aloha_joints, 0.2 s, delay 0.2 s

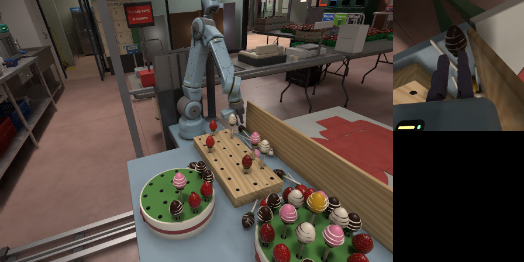R joints 82 -13 97 136 27 51 -21, 337 169 61, 2 25 -97, 10 96 25, 14. Torso joints 351. Base. Camera 1153 -314 556, -83 26 -50, 34 94 -7
[1.424, -0.225, 1.697, 2.381, 0.468, 0.885, -0.367, 0.19, 0.351, 0.000, 0.000, 0.000]

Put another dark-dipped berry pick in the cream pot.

[1.654, -0.315, 1.869, 2.347, 0.577, 0.913, -0.497, 0.19, 0.351, 0.000, 0.000, 0.000]
